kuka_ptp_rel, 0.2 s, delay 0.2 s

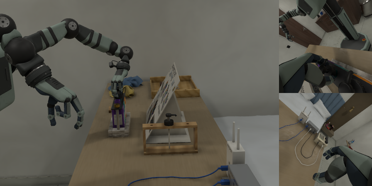R joints 162 62 35 115 68 -1 -35, 472 -362 307, -1 0 -100, 98 -19 -1, 55, tips 12 6 104, 20 73 105, 5 73 106, -8 34 56. L joints 123 45 -5 62 -29 -81 -117, 462 433 162, 3 -2 -100, 28 96 -1, 29, tips 12 -18 104, 20 -59 105, 6 -60 105, -9 -36 47. Torso joints 751. Base. Camera 760 -1199 603, -12 96 -26, 99 11 -5

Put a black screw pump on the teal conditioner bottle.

R: PTP_REL {A1 -0.04, A2 -0.03, A3 0.00, A4 -0.06, A5 -0.04, A6 -0.01, A7 -0.03}
R: GRIP(54.9)
L: PTP_REL {A1 -2.53, A2 -1.07, A3 1.19, A4 -3.00, A5 -1.66, A6 -3.98, A7 -2.95}
L: GRIP(13.4)
L: SET_middle({middle_x -0.8, middle_y 1.1, middle_z -0.1})
